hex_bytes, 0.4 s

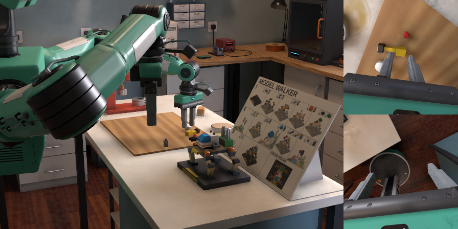R -51 315 1085, 0 100 0, 7 0 -100, 110. L 59 571 1804, -1 100 0, -73 0 -69, 30. Base. Camera 1425, 0 28 96, 100 1 0

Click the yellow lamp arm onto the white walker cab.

8008008008008008000007FE7FD8DF800800800B16800800800
